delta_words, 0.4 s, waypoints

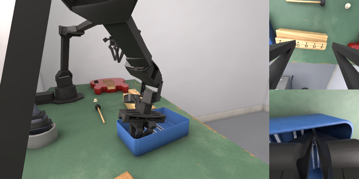R -4 285 390, -26 96 -13, -83 -29 -48, 3. L -82 45 704, -2 100 7, -36 -7 93, 66. Camera 302, -1 27 96, 100 4 0

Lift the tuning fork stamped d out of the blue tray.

R up 4 near 1 tipnear 1 close 3 L right 0 tipaway 0
